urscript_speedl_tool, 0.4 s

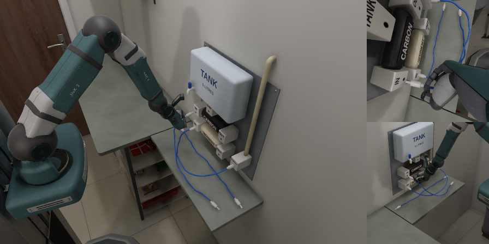R -2 729 882, 26 43 87, 30 82 -49, 0, tips 18 39 107, 19 53 109, 7 45 63. Camera 1775, 0 65 76, 100 0 0

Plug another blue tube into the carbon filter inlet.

speedl(in_tool([0.013, -0.007, 0.003, -0.30, -0.15, 0.27]), a=5)
rq_move(255)
set_thumb([0.000, 0.000, 0.000])
set_index([0.000, 0.000, 0.000])
set_middle([0.000, 0.000, 0.000])
